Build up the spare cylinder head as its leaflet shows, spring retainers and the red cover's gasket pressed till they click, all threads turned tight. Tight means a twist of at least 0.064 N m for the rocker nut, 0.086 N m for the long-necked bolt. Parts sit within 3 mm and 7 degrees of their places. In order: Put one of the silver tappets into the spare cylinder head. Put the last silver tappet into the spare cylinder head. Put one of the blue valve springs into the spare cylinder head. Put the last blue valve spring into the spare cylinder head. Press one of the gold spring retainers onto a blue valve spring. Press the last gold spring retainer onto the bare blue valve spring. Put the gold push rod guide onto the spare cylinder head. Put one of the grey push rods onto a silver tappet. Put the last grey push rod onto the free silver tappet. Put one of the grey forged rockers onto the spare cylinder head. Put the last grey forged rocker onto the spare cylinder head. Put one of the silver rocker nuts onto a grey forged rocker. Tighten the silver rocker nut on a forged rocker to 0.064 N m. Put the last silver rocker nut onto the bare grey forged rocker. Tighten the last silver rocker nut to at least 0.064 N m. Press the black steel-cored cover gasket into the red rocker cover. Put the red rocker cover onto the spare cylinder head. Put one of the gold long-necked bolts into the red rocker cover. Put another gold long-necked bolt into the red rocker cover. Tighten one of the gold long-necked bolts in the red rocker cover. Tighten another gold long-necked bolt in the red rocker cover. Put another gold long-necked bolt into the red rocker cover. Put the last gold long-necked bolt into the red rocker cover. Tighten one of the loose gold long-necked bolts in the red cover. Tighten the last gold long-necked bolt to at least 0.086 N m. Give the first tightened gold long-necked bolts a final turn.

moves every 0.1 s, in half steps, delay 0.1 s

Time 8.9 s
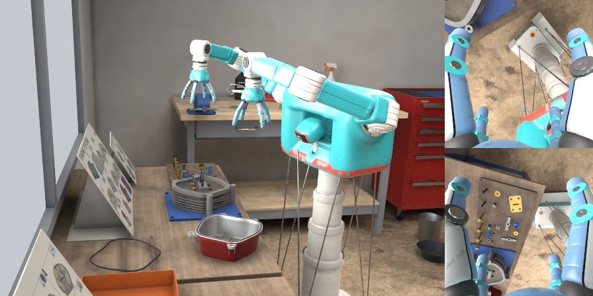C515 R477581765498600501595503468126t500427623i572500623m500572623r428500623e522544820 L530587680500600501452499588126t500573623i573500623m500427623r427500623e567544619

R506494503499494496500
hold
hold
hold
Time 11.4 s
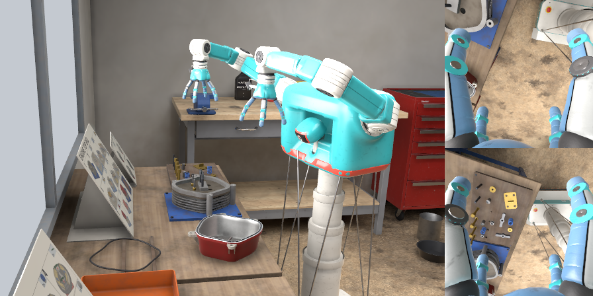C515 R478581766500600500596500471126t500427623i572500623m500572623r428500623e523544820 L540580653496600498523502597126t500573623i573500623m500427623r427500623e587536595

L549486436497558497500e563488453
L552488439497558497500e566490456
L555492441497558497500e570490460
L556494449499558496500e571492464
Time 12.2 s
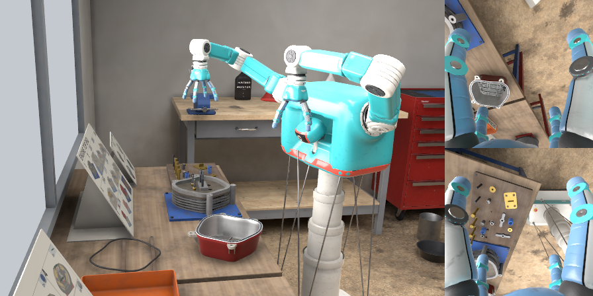C515 R478581766500600500596500471126t500427623i572500623m500572623r428500623e523544820 L563578628498600498589503546126t500573623i573500623m500427623r427500623e617533579

L546502475503542497500e554504484
L541502479501536496500e547504488
L536502485500530497500e540504492
L528502489501524499500e533504493
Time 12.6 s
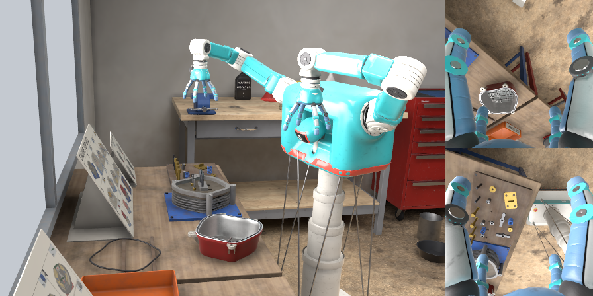C515 R478581766500600500596500471126t500427623i572500623m500572623r428500623e523544820 L572579623499600499598501518126t500573623i573500623m500427623r427500623e628533576

L523502492501518499500e526504495
L514500495501510499500
L507498499500504500500
L503498500500502500500
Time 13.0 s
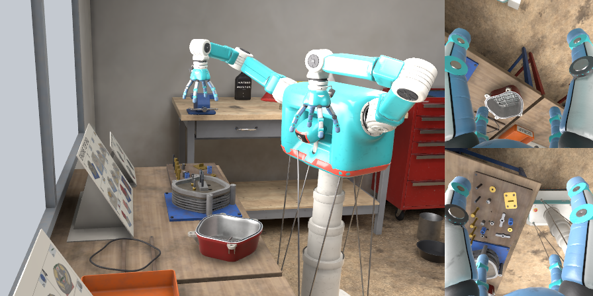C515 R478581766500600500596500471126t500427623i572500623m500572623r428500623e523544820 L576580621500600500600500506126t500573623i573500623m500427623r427500623e632534575

hold
hold
hold
hold
hold
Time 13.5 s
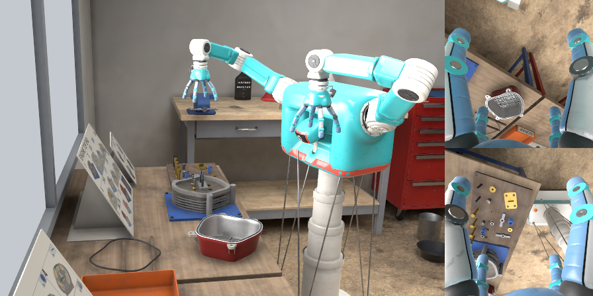C515 R478581766500600500596500471126t500427623i572500623m500572623r428500623e523544820 L576580621500600500600500506126t500573623i573500623m500427623r427500623e632534575

L501496501
hold
L501496501
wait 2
B500500503
B500500512
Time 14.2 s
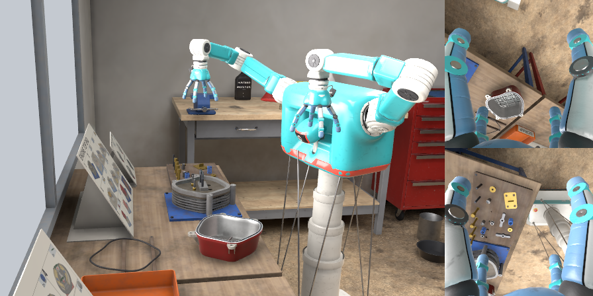C515 R478581766500600500596500471126t500427623i572500623m500572623r428500623e523544820 L576579621500600500600500506126t500573623i573500623m500427623r427500623e632534575

B500500528
R501496499 B500501543
L504498499 B500502555
R500498497 B500503564
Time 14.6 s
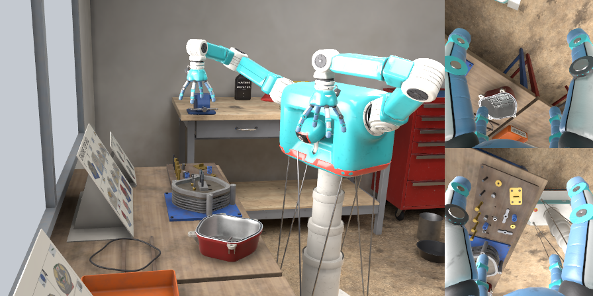C515 R473580754500600500598500480126t500427623i572500623m500572623r428500623e510544809 L584579619500600500599500515126t500573623i573500623m500427623r427500623e646534579

B500504570
B500507571
B500509569
R500498497 B500511565
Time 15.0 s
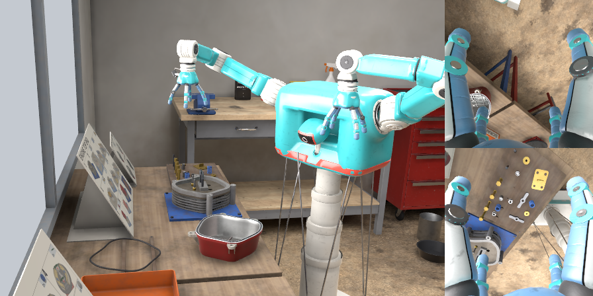C515 R466581726500600500600500501126t500427623i572500623m500572623r428500623e490544787 L602579616500600500594500535126t500573623i573500623m500427623r427500623e671534590

B501513557
R501498501 B502514546
R500498503 B502516533
B501517515
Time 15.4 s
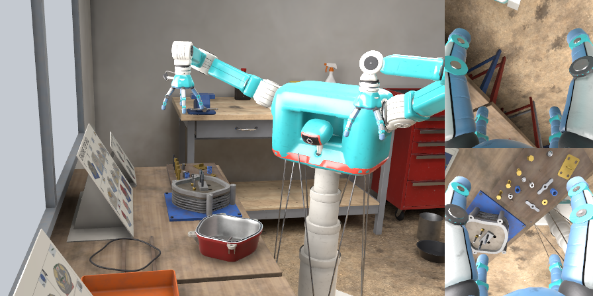C515 R464581702500600500599500517126t500427623i572500623m500572623r428500623e479544769 L616579617500600500587500550126t500573623i573500623m500427623r427500623e687534600

R498498507 L497496503 B504518504
R501496507 L501496504 B513518501
R501498496 B525518490
L496502490 B537517481
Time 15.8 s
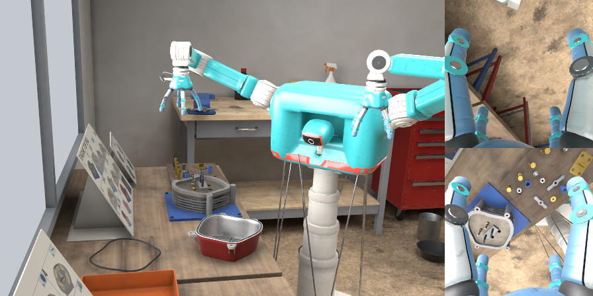C515 R463580693500600500598500522126t500427623i572500623m500572623r428500623e474544759 L619579614499600500584501554126t500573623i573500623m500427623r427500623e688534599

R493502496 B548516479
B555515479
B559513478
B561512478
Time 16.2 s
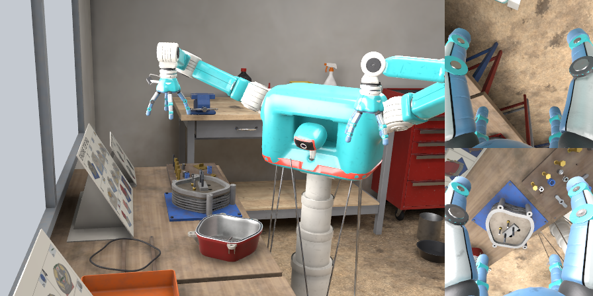C515 R451581673500600500598500522126t500427623i572500623m500572623r428500623e461544739 L607579595500600500584500554126t500573623i573500623m500427623r427500623e676534579

B560511478
R500498503 L499498501 B555511478
B547510477
B537509477
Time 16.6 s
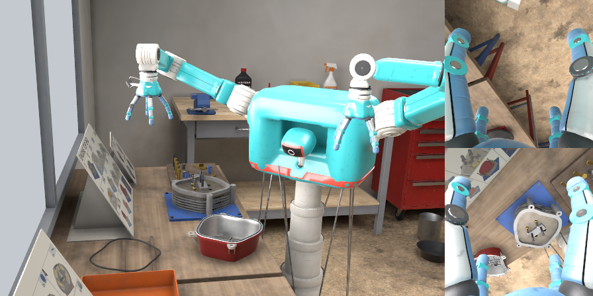C515 R437581652500600501597499522126t500427623i572500623m500572623r428500623e449544719 L594580574500600500584500554126t500573623i573500623m500427623r427500623e664534560

B525509476
hold
B504509472
B501507478
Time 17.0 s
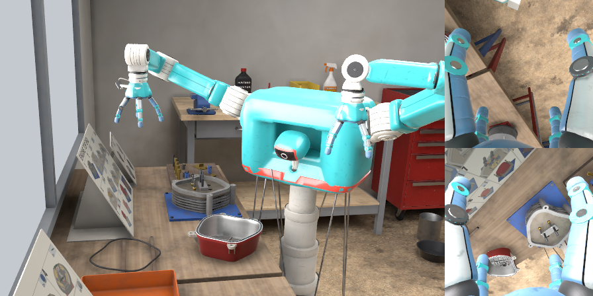C515 R433581650500600501598499518126t500427623i572500623m500572623r428500623e448544719 L586580566500600501586500551126t500573623i573500623m500427623r427500623e656534551

B501507471
B501506462
B500505451
R501498504 B500504444
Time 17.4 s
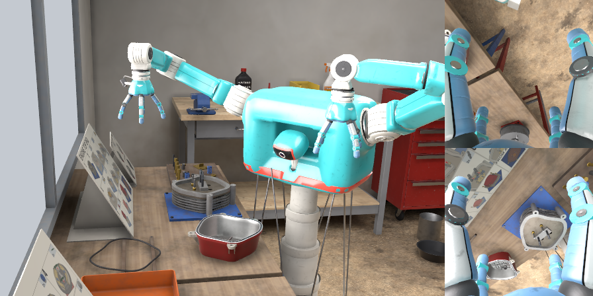C515 R434581663500600500600500509126t500427623i572500623m500572623r428500623e456544733 L578579566500600500590500543126t500573623i573500623m500427623r427500623e644534542

B501502439
L497498500 B501500432
R497498500 B501499425
R501496504 B502497422
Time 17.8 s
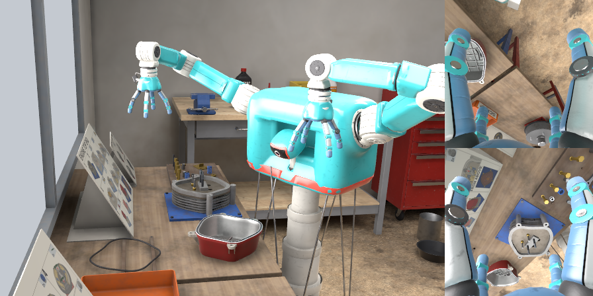C515 R438581690500600500600500490126t500427623i572500623m500572623r428500623e474544755 L561579567500600500597500525126t500573623i573500623m500427623r427500623e621534531

B502495422
B501493422
B501491423
B501489428
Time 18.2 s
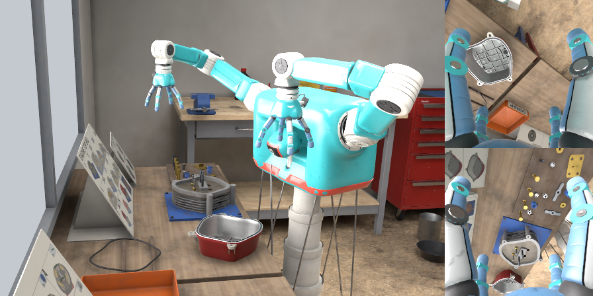C515 R449581721500600500595500468126t500427623i572500623m500572623r428500623e500544775 L541579572500600500600500502126t500573623i573500623m500427623r427500623e590534523

B501486436
B501485442
B500483454
R500498497 B499481466
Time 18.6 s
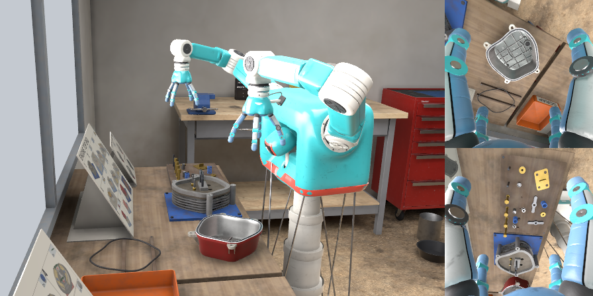C515 R464581744500600500586500449126t500427623i572500623m500572623r428500623e522544786 L524579580500600500598500482126t500573623i573500623m500427623r427500623e564534522

B498479474
B498478480
R501496501 B498477487
R503496500 L506496500
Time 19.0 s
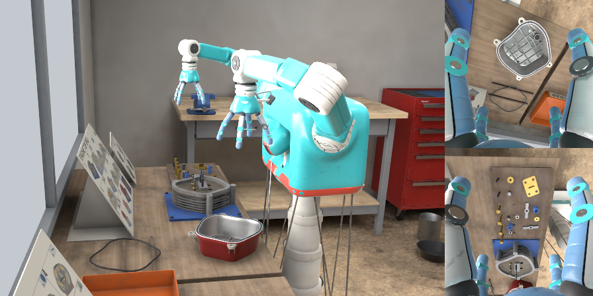C515 R469581750500600500583500444126t500427623i572500623m500572623r428500623e528544788 L518579583500600500597500475126t500573623i573500623m500427623r427500623e557534522

hold
hold
R500498500
hold
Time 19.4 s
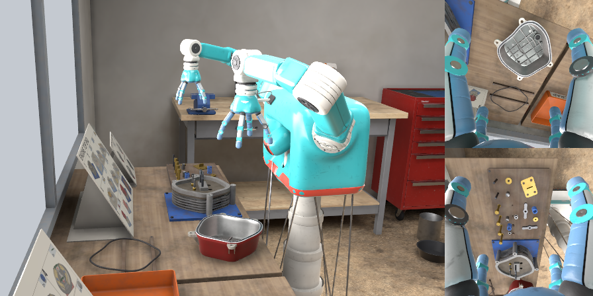C515 R470581751500600500582500443126t500427623i572500623m500572623r428500623e529544788 L519579583500600500597500475126t500573623i573500623m500427623r427500623e557534522

hold
hold
hold
hold
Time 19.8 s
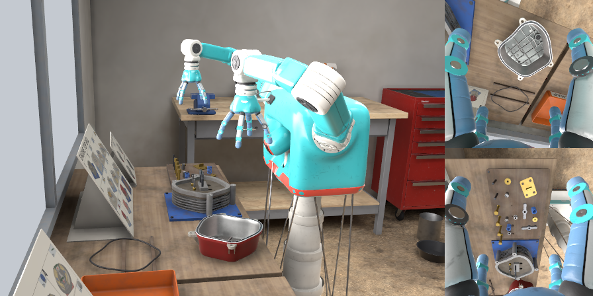C515 R470581751500600500582500443126t500427623i572500623m500572623r428500623e529544788 L519579583500600500597500475126t500573623i573500623m500427623r427500623e557534522

Ri501500500r499500500 B500500500
Ri506500497r494500497
Ri512500494r488500494
Ri515500492r485500492
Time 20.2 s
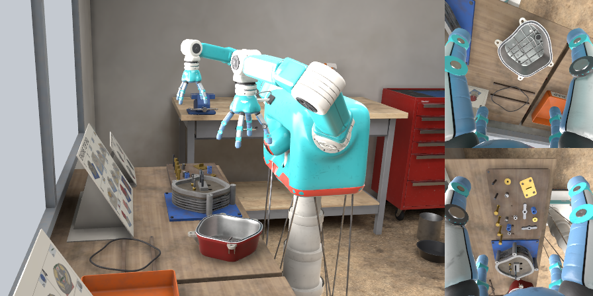C515 R470581751500600500582500443126t500427623i576500622m500572623r424500622e529544788 L519579583500600500597500475126t500573623i573500623m500427623r427500623e557534522

Ri514500491r486500491
Ri510500493r490500493
hold
Ri504500496r496500496
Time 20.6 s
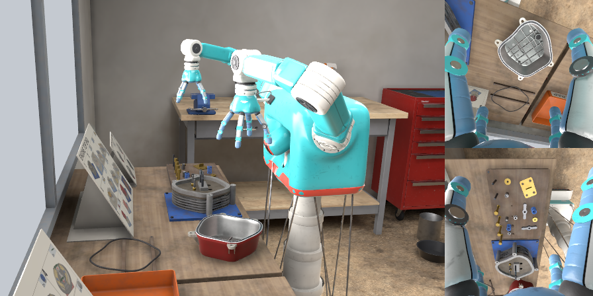C515 R470581751500600500582500443126t500427623i590500614m500572623r410500614e529544788 L519579583500600500597500475126t500573623i573500623m500427623r427500623e557534522

Ri503500497r497500497
R501500499t500507500i504500496m500494500r496500496
R500506497500504500500t500512500m500488500
R499512496500506500500t500511500m500489500
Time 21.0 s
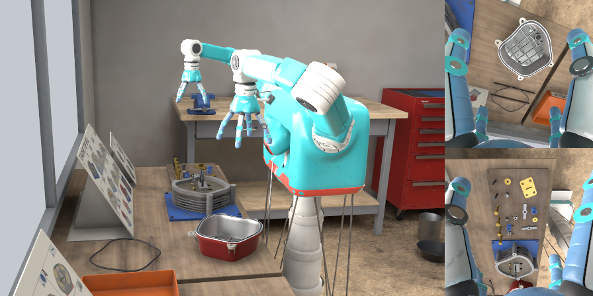C515 R470581751500600500582500443123t500432624i592500613m500569624r408500613e529544788 L519579583500600500597500475126t500573623i573500623m500427623r427500623e557534522

R499516496500508500500t500509499m500490499
R499518496500510500500t500506500m500490500
R499522496500510500500t500505500m500489500
R497526494500512500500t500505500m500488500
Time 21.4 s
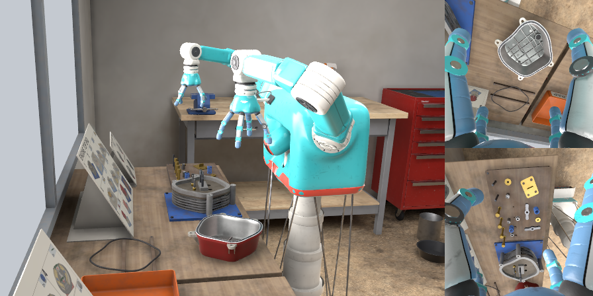C515 R470585750501600500578500437098t500443623i592500612m500555623r408500612e529545788 L519579583500600500597500475126t500573623i573500623m500427623r427500623e557534522

R497528494500512500500t500506500m500489500
R497526494501512501500t500508500m500489500
R499526493501514501500t500508500m500488500
R499528493499514501500t500508500m500488500
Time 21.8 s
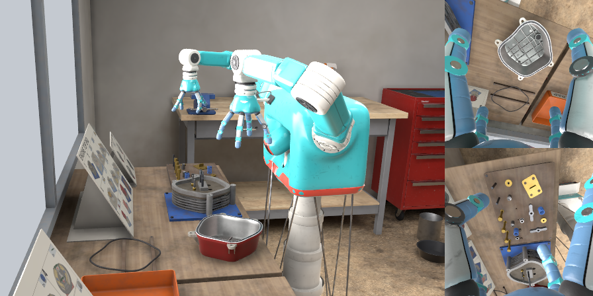C515 R469592748500600501572500430077t500451623i592500612m500542623r408500612e528546788 L519579583500600500597500475126t500573623i573500623m500427623r427500623e557534522

R497528494499512501500t500507500m500488500
R497526494500512500500t500511500m500487500
R497526491500512500500t500512500m500487500
R497528491500512500500t500512500m500494500
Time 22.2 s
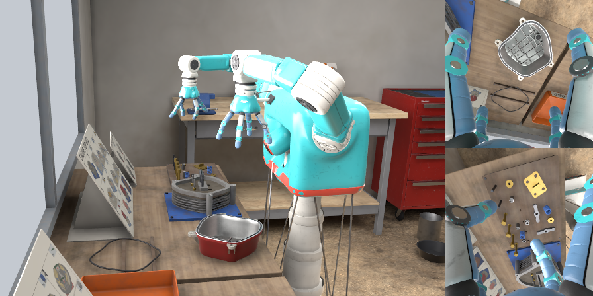C515 R468598747500600500565500424051t500463623i592500612m500527624r408500612e526547788 L519579583500600500597500475126t500573623i573500623m500427623r427500623e557534522

R497528494500514500500t500513500m500494500
R497526494500514500500t500512500
R497526494500512500500t500506497i503500497m500487495r497500497
R499526493500512500500t500502500i504500496m500498500r496500496
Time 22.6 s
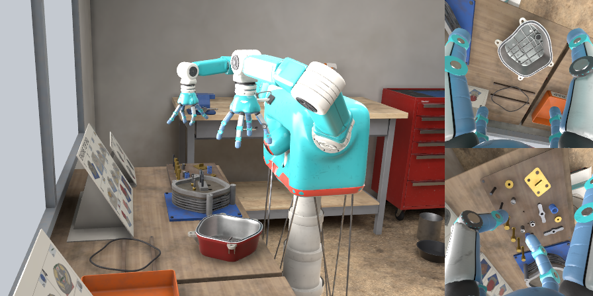C515 R467605745501600500557500418028t500478623i592500612m500520624r408500612e524548788 L519579583500600500597500475126t500573623i573500623m500427623r427500623e557534522

R499528493500512500500t500506498i503500497m500492497r497500497
R497528494501512501500t500514494i501500499m500484491r499500499
R497526494501514501500t500500501i504500496m500503501r496500496
R499526493500514500500t500496503i503500497m500509504r497500497
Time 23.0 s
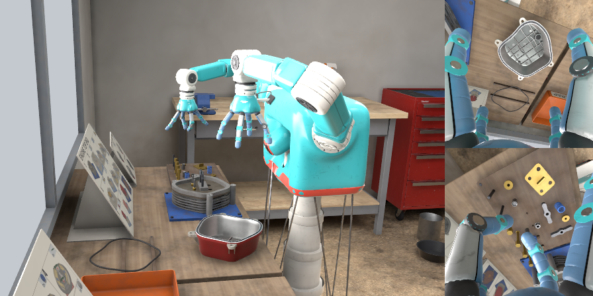C515 R466611744500600500548500413006t500487619i591500613m500507618r409500613e522550787 L519579583500600500597500475126t500573623i573500623m500427623r427500623e557534522

R499528493500512500500m500512505
R496528493499512501500t500498501e487502493
R496526493499512501500e487502493
R497524494500512500500e489504494
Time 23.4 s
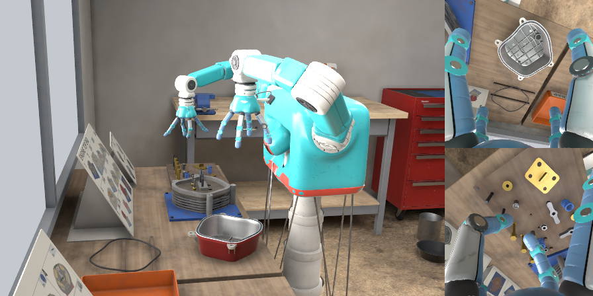C515 R465618742500600500540500408023t500481623i591500613m500518623r409500613e520550786 L519579583500600500597500475126t500573623i573500623m500427623r427500623e557534522

R499528493500514500500
R497528494501514501500
R497526494501512501500
R499526493500512500500
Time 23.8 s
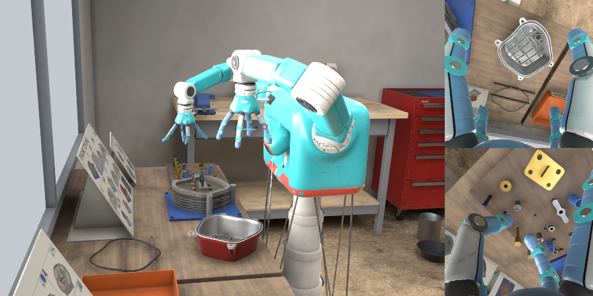C515 R464625741500600500530500405024t500481623i591500613m500519623r409500613e517552785 L519579583500600500597500475126t500573623i573500623m500427623r427500623e557534522

R497526494500514500500
R497528494500514500500
R499528493500512500500
R499526493500512500500
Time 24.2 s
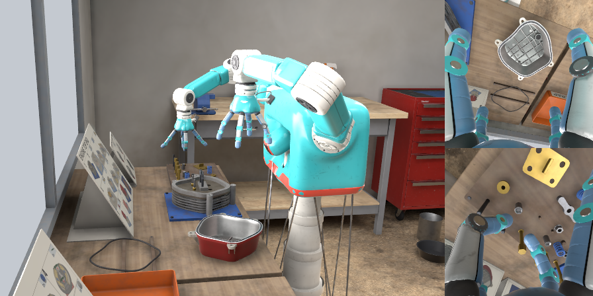C515 R463631739500600500520500402024t500481623i591500613m500519623r409500613e514554784 L519579583500600500597500475126t500573623i573500623m500427623r427500623e557534522

R499524496500512500500
R499522496499510501500
R499520496499508501500
R500514497501506501500
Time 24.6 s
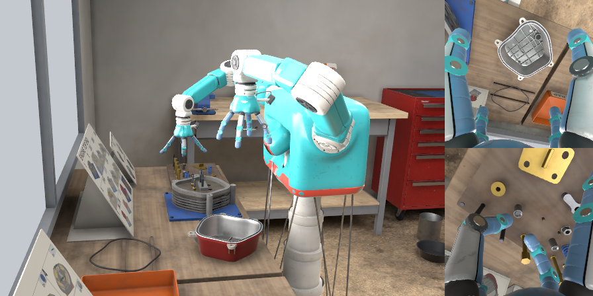C515 R462637738500600500512500401024t500481623i591500613m500519623r409500613e512556783 L519579583500600500597500475126t500573623i573500623m500427623r427500623e557534522

hold
hold
hold
R501518504
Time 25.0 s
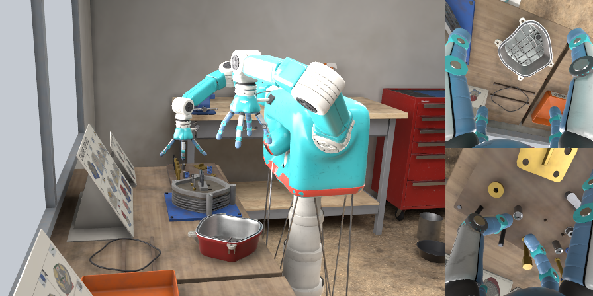C515 R462639738500600500510500401024t500481623i591500613m500519623r409500613e511557782 L519579583500600500597500475126t500573623i573500623m500427623r427500623e557534522

R500538506499500499500
R501540504
R501530501e489504491
R503514500e493502496
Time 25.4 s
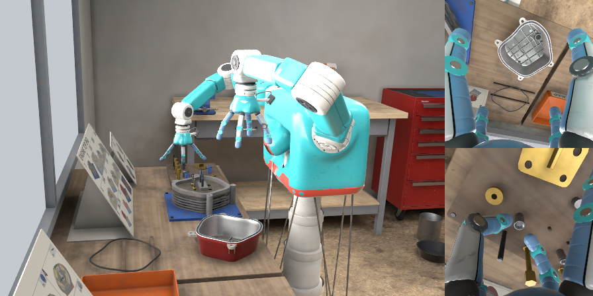C515 R462646739501600500510500401024t500481623i591500613m500519623r409500613e509559781 L519579583500600500597500475126t500573623i573500623m500427623r427500623e557534522

Re499500499
R501498501
hold
hold
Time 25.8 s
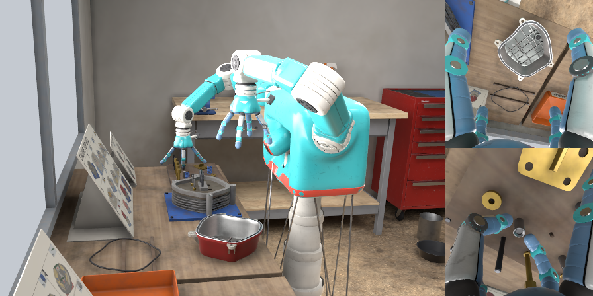C515 R462647738500600500510500401024t500481623i591500613m500519623r409500613e509559781 L519579583500600500597500475126t500573623i573500623m500427623r427500623e557534522

hold
Rt500505500i505500495m500495500r495500495
hold
Rt500505500
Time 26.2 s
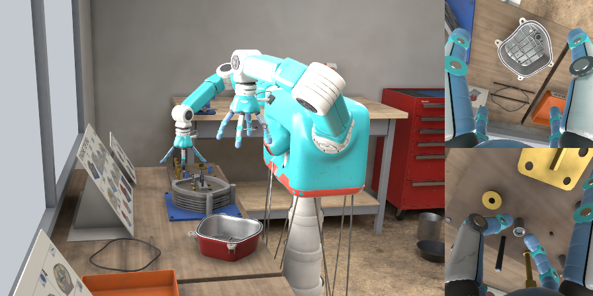C515 R462647738500600500510500401020t500483623i592500613m500517623r408500613e509559781 L519579583500600500597500475126t500573623i573500623m500427623r427500623e557534522

Rt500505500m500495500
Rt500505500m500495500
Rt500505500m500495500
Rt500503498m500495497r496500497
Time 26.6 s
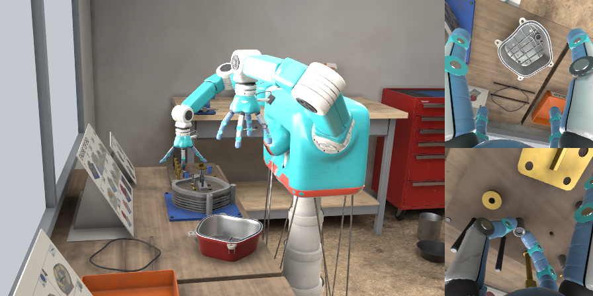C515 R462647738500600500510500401011t500488624i592500612m500513624r408500612e509559781 L519579583500600500597500475126t500573623i573500623m500427623r427500623e557534522

Rt500508495i502500498m500488493r498500498
Rt500512492i499500501m500481488r502500501
Rt500511493i496500503m500484490r505500504
R500484500t500506497i495500503m500491495r505500504
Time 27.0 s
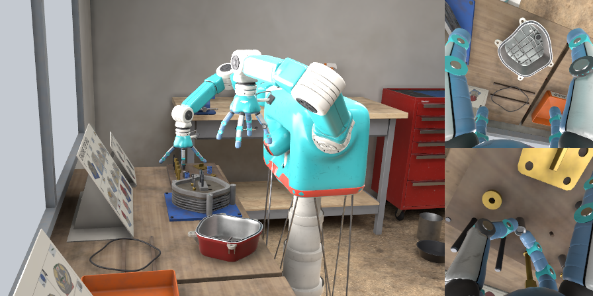C515 R462647738500600500510500401008t500490623i591500613m500511623r408500612e509559781 L519579583500600500597500475126t500573623i573500623m500427623r427500623e557534522

R501462499t500504498i496500503m500493497r505500504
R506444483i495500503m500493496r506500504
R516438456501502501500t500505497i495500503r506500504
R524440432i497500502r505500503
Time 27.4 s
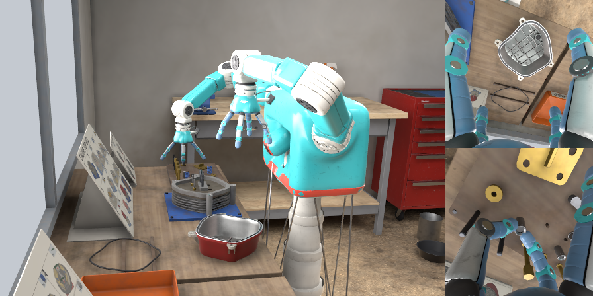C515 R463639736500600500510500401009t500489623i585500617m500511623r414500616e510556781 L519579583500600500597500475126t500573623i573500623m500427623r427500623e557534522

R530450416i497500502r504500502
R534460409
R533462407i499500500r503500502
R533460407500502500500r504500502e460478450
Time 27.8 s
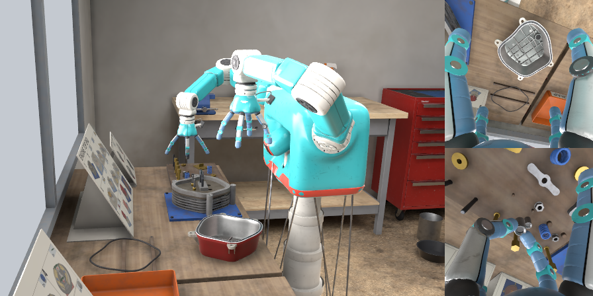C515 R469629717500600500509500400009t500489623i582500619m500511622r419500619e504552774 L519579583500600500597500475126t500573623i573500623m500427623r427500623e557534522

R534460406i499500500m500493497r503500501e460474444
R534460406i497500501r501500500e460476436
R533462407i496500502r501500500
R533464407500502500500
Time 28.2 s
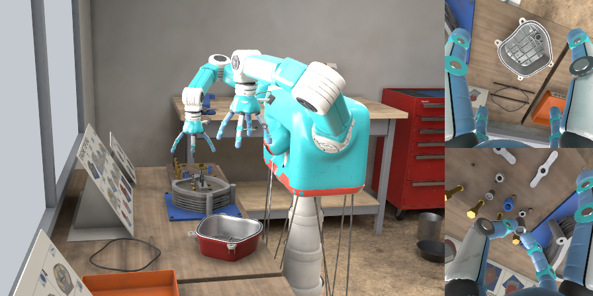C515 R476621696500600500509500400009t500489622i579500620m500512623r422500620e495547760 L519579583500600500597500475126t500573623i573500623m500427623r427500623e557534522

R533468404
R534474403
R536480402e475482408
R536486402500502500500e479486403
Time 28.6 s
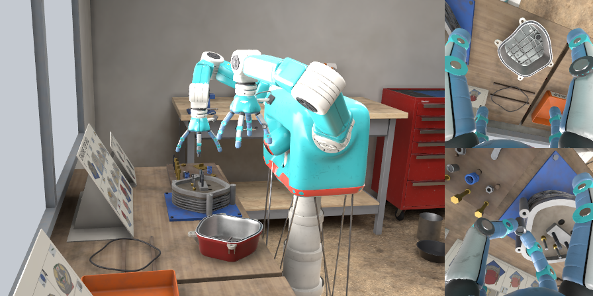C515 R483615674500600500508500400009t500489622i577500621m500512623r423500621e488543741 L519579583500600500597500475126t500573623i573500623m500427623r427500623e557534522

R536492402e485492401
R534498403e490498401
R534504406e495506402
R528516425499502501500e497510422
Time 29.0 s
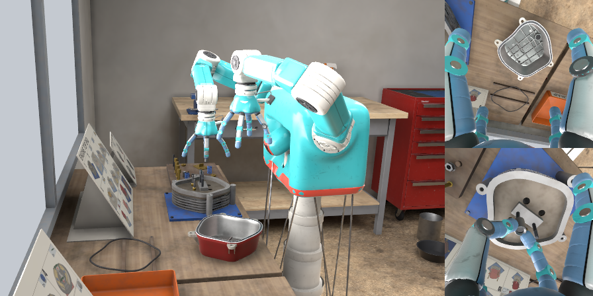C515 R491614653500600501507501400009t500489622i577500621m500512623r423500621e485543719 L519579583500600500597500475126t500573623i573500623m500427623r427500623e557534522

R515534461e496518456
R504532487m500492496
R503516500
hold
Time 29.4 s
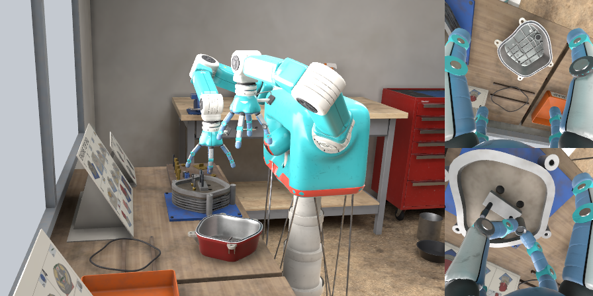C515 R493620645500600501506501400009t500489622i577500621m500512623r423500621e485546713 L519579583500600500597500475126t500573623i573500623m500427623r427500623e557534522

hold
hold
Ri508500496r492500496
hold
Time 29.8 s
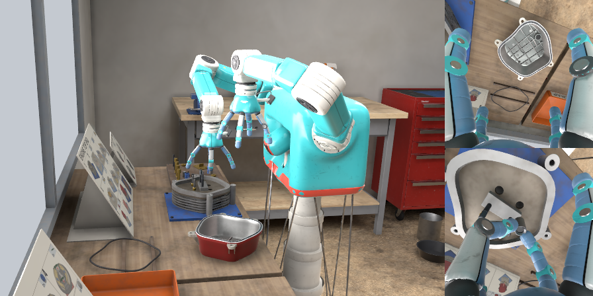C515 R493620645500600500506500400009t500489622i578500621m500512623r423500621e485546713 L519579583500600500597500475126t500573623i573500623m500427623r427500623e557534522

Ri508500495r492500495
Ri506500496r492500495
Ri506500496r492500495
Ri506500495r493500495
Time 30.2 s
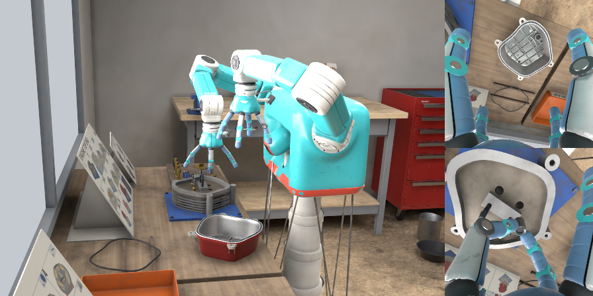C515 R494620645500600500506500400009t500489622i587500616m500512623r412500615e485546713 L519579583500600500597500475126t500573623i573500623m500427623r427500623e557534522

hold
Ri504500496r497500498
hold
hold
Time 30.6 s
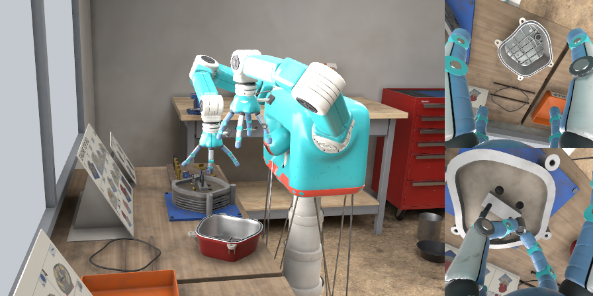C515 R494620645500600500506500400009t500489622i592500611m500512623r407500612e485546713 L519579583500600500597500475126t500573623i573500623m500427623r427500623e557534522

R500514500499500499500
R500532500
R501540499499500496500
R501540499
